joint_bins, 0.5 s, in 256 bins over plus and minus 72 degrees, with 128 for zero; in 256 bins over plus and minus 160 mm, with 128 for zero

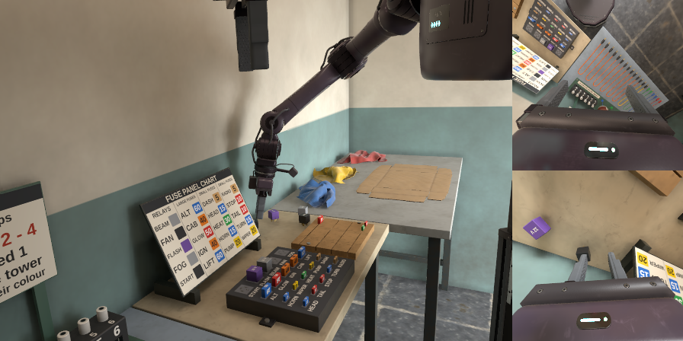R joints 18 67 -52 68 -42 -8 83, 406 -527 74, 19 -1 -98, 11 99 1, 39. L joints 132 23 -121 95 -75 37 156, 499 114 515, 0 0 -100, 0 100 0, 110. Torso joints 929. Base. Camera 578 645 498, -14 -96 -24, -99 16 -5

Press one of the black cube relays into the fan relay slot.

135 119 125 104 129 138 109 90 128 128 128 128 128 128 128 255 128 128 128 128
